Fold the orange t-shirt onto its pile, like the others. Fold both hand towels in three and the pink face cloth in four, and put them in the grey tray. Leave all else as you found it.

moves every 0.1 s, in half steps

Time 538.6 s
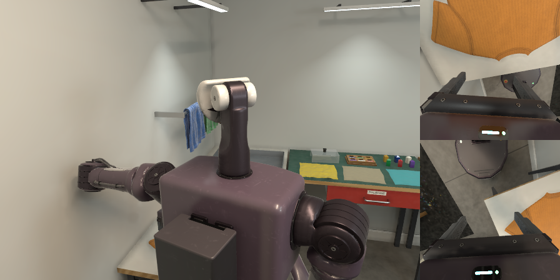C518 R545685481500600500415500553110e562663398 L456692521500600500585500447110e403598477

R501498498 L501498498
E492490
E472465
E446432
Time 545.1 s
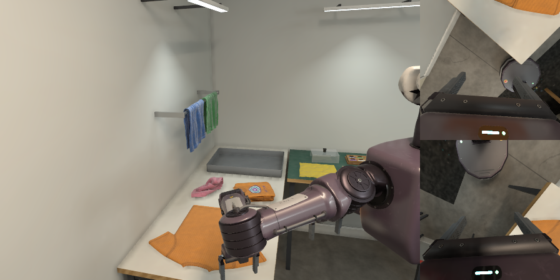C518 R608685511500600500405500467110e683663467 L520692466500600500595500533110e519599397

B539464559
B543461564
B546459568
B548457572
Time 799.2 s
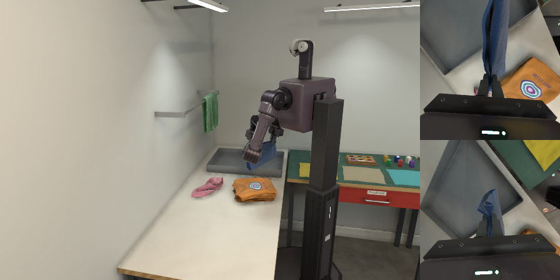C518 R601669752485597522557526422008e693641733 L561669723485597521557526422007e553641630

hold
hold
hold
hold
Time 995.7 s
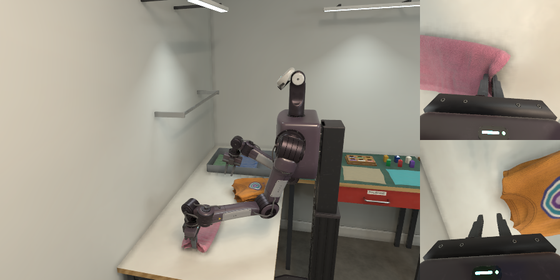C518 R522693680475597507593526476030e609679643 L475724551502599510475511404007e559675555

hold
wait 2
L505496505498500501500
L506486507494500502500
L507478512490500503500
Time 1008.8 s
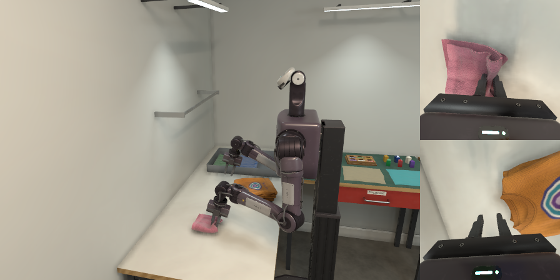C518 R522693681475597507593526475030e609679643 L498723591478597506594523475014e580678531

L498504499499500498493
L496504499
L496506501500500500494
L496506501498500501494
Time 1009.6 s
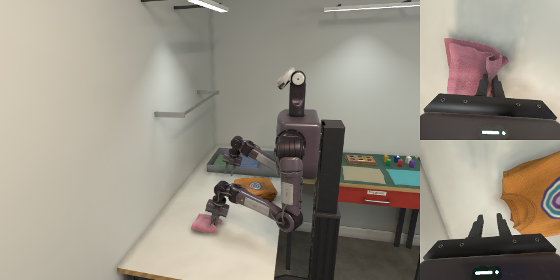C518 R522693681475597507593526475030e609679643 L497723591477597506594523475010e579678532

hold
hold
hold
hold
L498496501
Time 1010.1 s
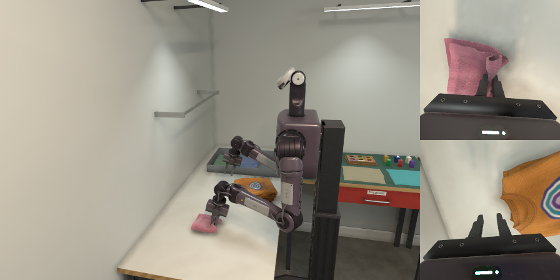C518 R522693681475597507593526476030e609679643 L497723591477597505594523475010e579678532

L494484502502500499500
L490472503
L487462506501502502500
L483458507501502504500
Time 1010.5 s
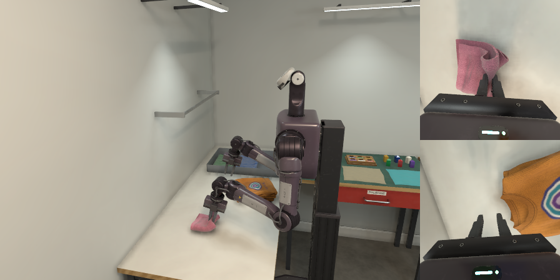C518 R522693681475597507593526475030e609679643 L494716592477597506594524474009e576679533

L480460510501500504500
L478462510501500504500
L478464510501500504500
L482470509501500504500
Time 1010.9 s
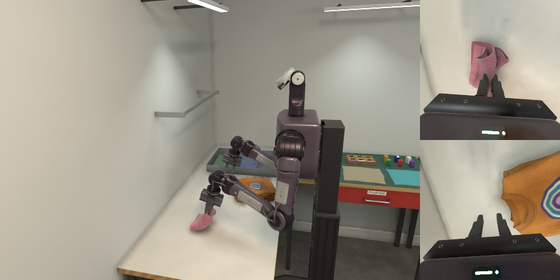C518 R522693681475597507593526475030e609679643 L489708594475597507593526475009e570678535

L489478507
L497488503
hold
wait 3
R502496499 L502496499
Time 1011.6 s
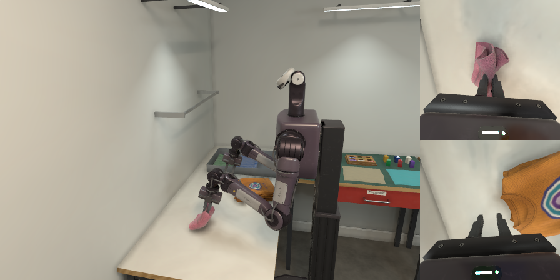C518 R522693681475597507593526475030e609679643 L488706595474596507593527475009e568678535

R502484499e499488504 L502484499e499488502
R502470499e499472504 L500470500e501470502
R502458499e499460502 L501458498e499460502
R501450498e494458502 L502450499e496458501
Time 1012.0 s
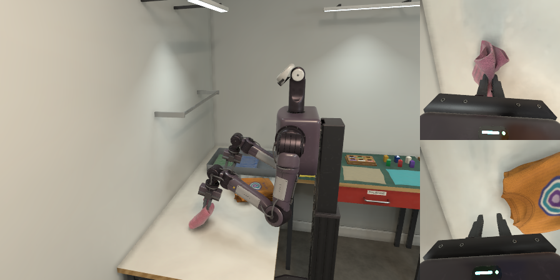C518 R522687681475597507593526475030e609673643 L488700595474596507593527475009e568673535

R501448498e492458502 L502448499e494458502
R502454499e496460501 L502454499e498458501
R502460499e498460501 L502460499e501460502
R502458499e498460501 L502458499e501460502
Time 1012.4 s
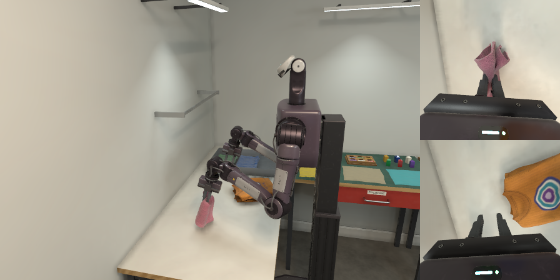C518 R522676681475597507593526476030e609664643 L488690595474596507593527475009e567663535

R502460499e499460502 L501458498e501460502
R502460499e499460502 L501460498e501460502
R502460499e499460502 L502460499e501460502
R502458499e498460501 L502458499e498460501
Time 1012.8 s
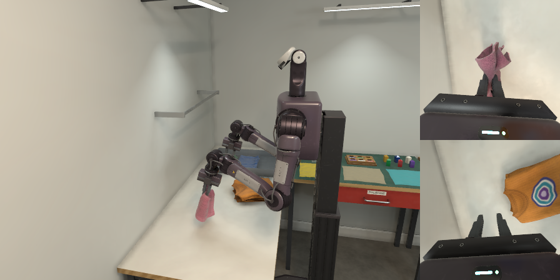C518 R522667681475597507593526475030e609655643 L488681595474596507593527475009e568654535

R501464498e500460500 L502462499e501460502
R501474498e504462501 L502474499e505462503
Re504478501 Le502480501
L502496499
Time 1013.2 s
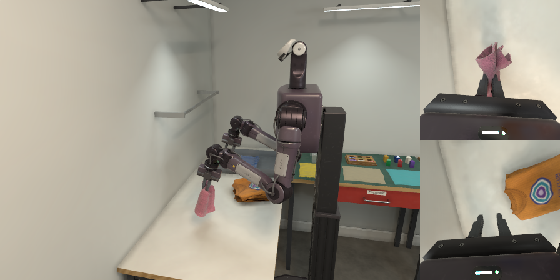C518 R521662681475597507593526476030e610647643 L488675595474596507593527475009e568647535

R502498499 L502498499501500502500
hold
hold
hold
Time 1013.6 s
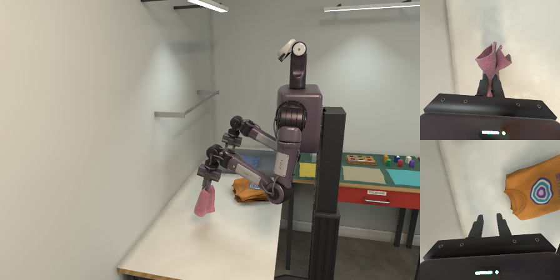C518 R521662681475597507593526475030e609648643 L488675595474596507593527475009e568647535

R504498499
hold
hold
hold
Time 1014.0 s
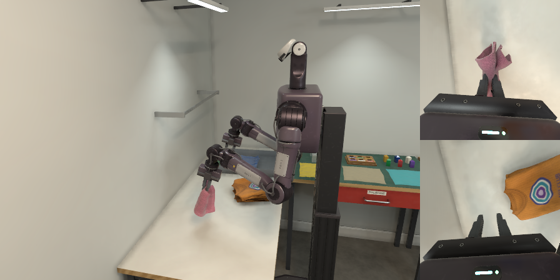C518 R522662681475597507593526475030e610648643 L488675595474596507593527475009e568647535

hold
hold
hold
hold
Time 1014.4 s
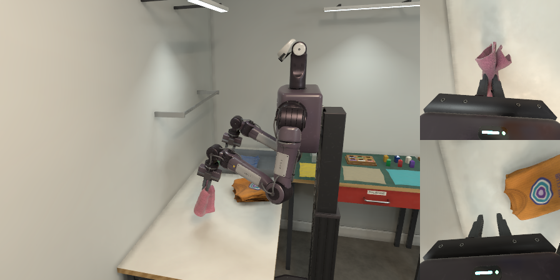C518 R522662681475597507593526475030e610648643 L488675595474596507593527475009e568647535

hold
hold
hold
hold
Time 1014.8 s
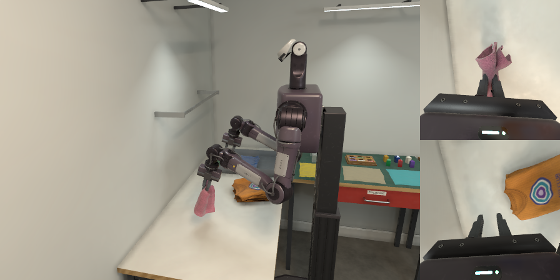C518 R522662681475597507593526475030e610648643 L488675595474596507593527475009e568647535

hold
hold
hold
B500498497
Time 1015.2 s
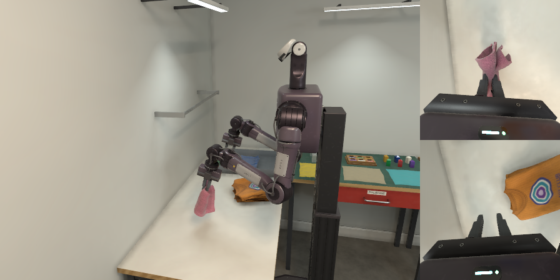C518 R522662681475597507593526475030e610648643 L488675595474596507593527475009e568647535

B501493488
B501485474
B502477459
B502470447
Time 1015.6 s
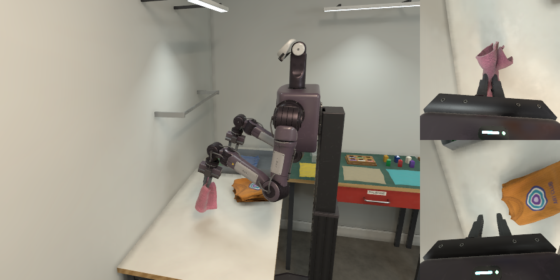C518 R527662688476597509592526471030e614648649 L489675605475596509592527470009e565647544

B502464439
B502461433
B501459430
B501460429
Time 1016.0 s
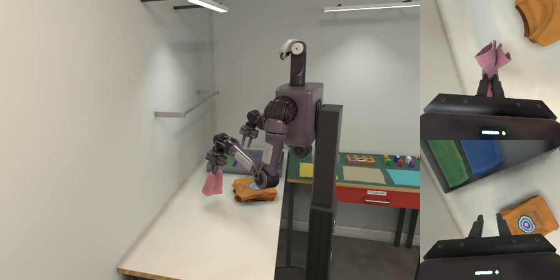C518 R552662720478597513584526453030e630648663 L498675645476596513584527453009e561647571

B501462433
B502466439
B502471449
B501478461
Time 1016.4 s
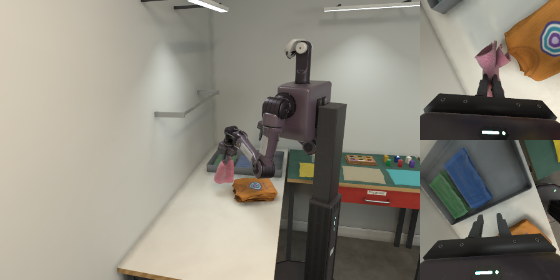C518 R584662745480597517573526437030e647648673 L516675683479596518573527437009e561647595

L497498494501502499500 B501485474
L497498491 B501493488
B501497492
B503494484
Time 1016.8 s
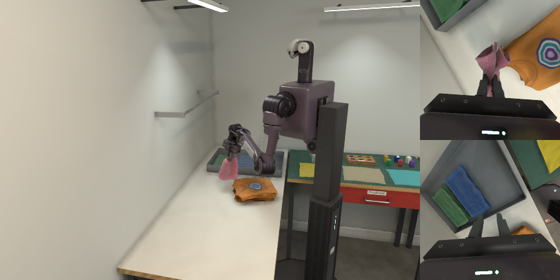C518 R595662752482597518569526432030e653648675 L523675694481596519568527432009e564647602

B506488470
B509481456
B511476445
B513472436
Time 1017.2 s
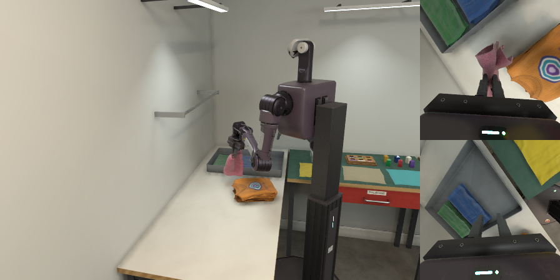C518 R613662762485597521560526424030e661648679 L534675715484596522559527424009e563647619

B513470431
B513469428
B513469428
B513471431
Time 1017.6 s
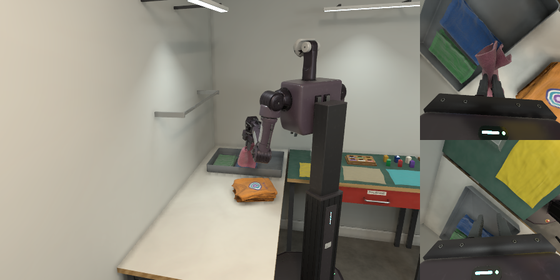C518 R649662776489597523541526413030e677648684 L562675747489596525541527413009e568647646

B512473437
B510477445
B509481455
B507486467
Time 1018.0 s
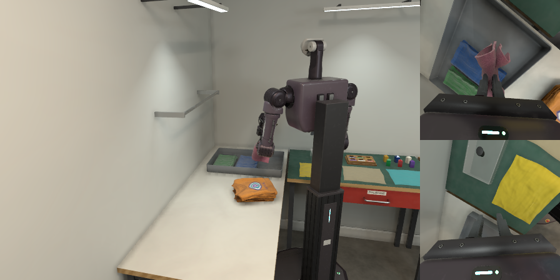C518 R679662781493597525526526407030e690648685 L588675767493596526525527407009e576647667

B504492480
hold
hold
hold
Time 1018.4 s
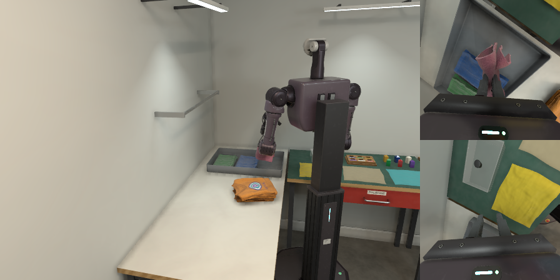C518 R685662781494597525522526406030e693648685 L593675771494596526522527406009e578647671

hold
hold
hold
hold
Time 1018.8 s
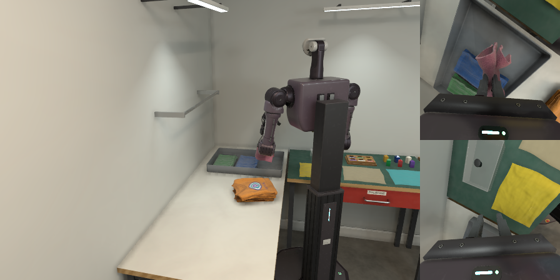C518 R684662781494597525522526406030e692648686 L593675770494596526522527406009e578647671

hold
hold
hold
hold
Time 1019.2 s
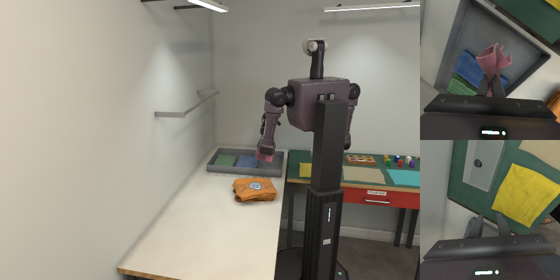C518 R684662781494597525522526406030e692648686 L593675770494596527522527406009e578647671

hold
hold
hold
hold
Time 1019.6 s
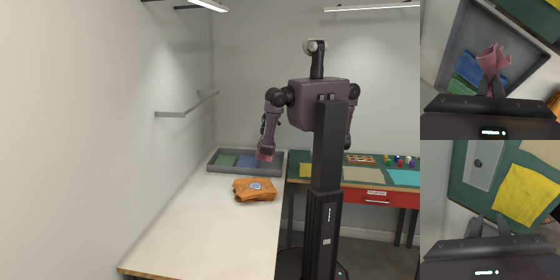C518 R684662781494597525522526406030e692648686 L593675770494596527522527406009e578647671

hold
hold
hold
hold
L505498505502504500500
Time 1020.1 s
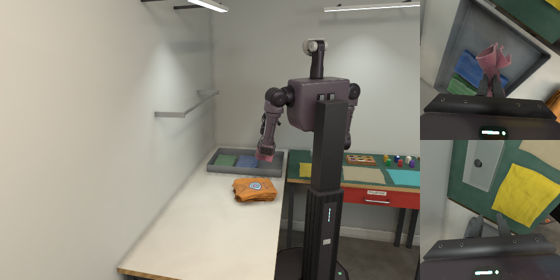C518 R684662781494597525522526406030e692648686 L593675770494596527522527406009e578647671

L509500512504510501500
L515500522506514501500
L520500529508518502500
L521502534510518500500
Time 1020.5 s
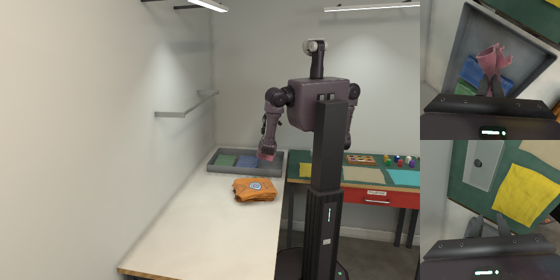C518 R684662781494597525522526406030e692648686 L596675775496595531512531406009e581647673

L521504534510518500500
L519504531510520502500
L519504531510520502500
L519504533508518500500
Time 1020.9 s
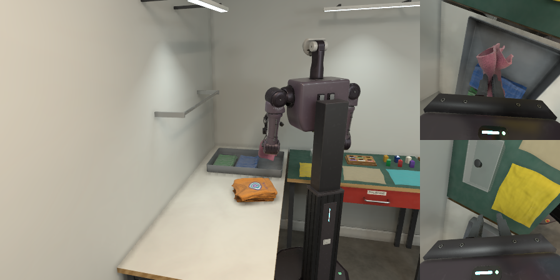C518 R684662781494597525522526406030e692648686 L600677783501593537499537407009e587647676

L518504535508518500500
L520508536510516500500
L520512536510512500500
L518514535511510498500
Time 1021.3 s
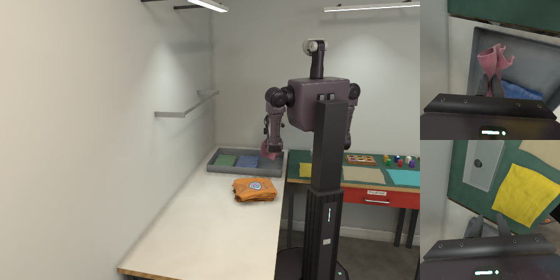C518 R684662781494597525522526406030e692648686 L605679792505590543488543410009e591647680

L517516535509510498500
L517520533509510498500
L517522533509510498500
L514522530508510500500
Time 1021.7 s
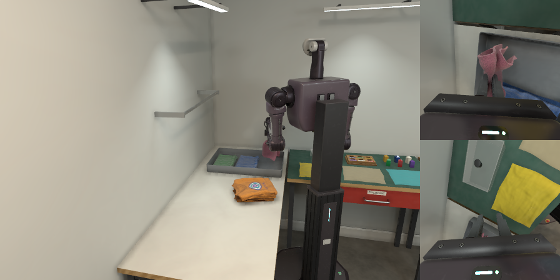C518 R684662781494597525522526406030e692648686 L609684800510587548483549414009e595645684

L514522528508510500500
L511518523506508499500
L507512516506506499500e496496516
L503504507e494498509
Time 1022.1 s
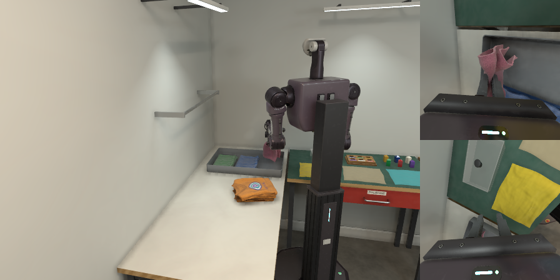C518 R684662781494597525522526406030e692648686 L611688806513585551478552418009e596644687

L500500500e497498505
Le499498504
hold
hold
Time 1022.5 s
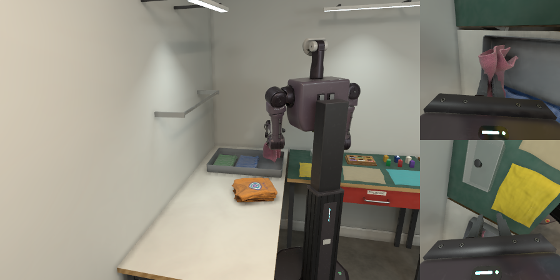C518 R684662781494597525522526406030e692648685 L612689806513585551478553418009e595644687

hold
L497498497
hold
hold
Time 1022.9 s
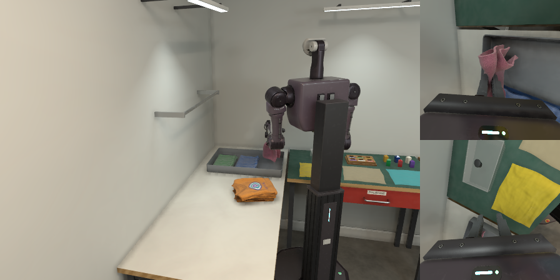C518 R684662781494597525522526406030e692648685 L611689806513585551478553418009e595644687

L499498498
hold
hold
hold
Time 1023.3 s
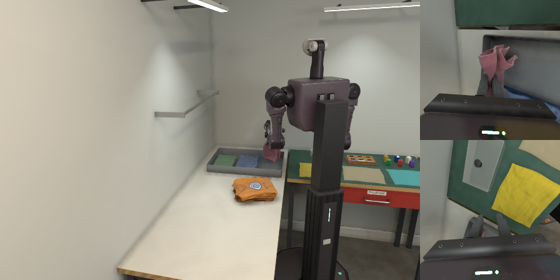C518 R684662781494597525522526406030e692648685 L611689806513585551478553418009e595644687

hold
hold
hold
hold
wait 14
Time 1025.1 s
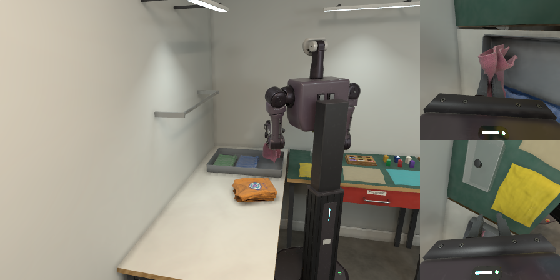C518 R684662781494597525522526406030e692648685 L611689806513585551478553418009e595644687

L497504493502500499500
L496510489
L494516480504500499500
L492522473504500499500
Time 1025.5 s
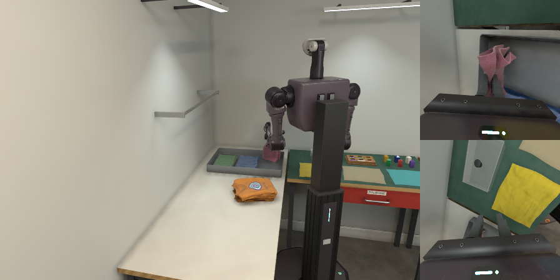C518 R684662781494597525522526406030e692648685 L610692803514584553478554419009e595645684

L490522471504500499500
L490520471504500499500
L491518469
L491516467
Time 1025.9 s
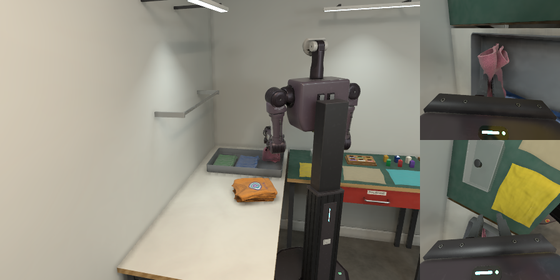C518 R684662781494597525522526406030e692648685 L608696797514583554479556420009e595647677

L491514467
L492514465
L490514465
L490514465
